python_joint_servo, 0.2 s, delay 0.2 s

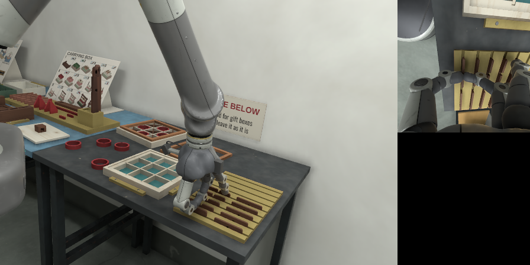R joints 8 30 1 121 0 29 -50, 535 -35 25, 9 5 -99, 86 49 11, 0, tips 0 -13 158, 30 109 169, 0 8 160, -30 109 169. Torso joints 701. Camera 175 -613 447, 49 81 -31, 87 -48 11
arm.servo_j([0.131, 0.516, 0.023, 2.112, -0.002, 0.500, -0.867])
arm.gripper.move(0.000)
arm.move_thumb(0.000, -0.013, 0.158)
arm.move_index(0.030, 0.109, 0.169)
arm.move_middle(0.000, 0.008, 0.160)
arm.move_ring(-0.030, 0.109, 0.169)
torso.move(0.701)

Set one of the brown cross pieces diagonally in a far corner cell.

arm.servo_j([0.045, 0.434, 0.048, 2.159, -0.066, 0.551, -0.874])
arm.move_thumb(0.000, -0.010, 0.156)
arm.move_index(0.030, 0.107, 0.170)
arm.move_middle(0.000, 0.005, 0.158)
arm.move_ring(-0.030, 0.104, 0.171)
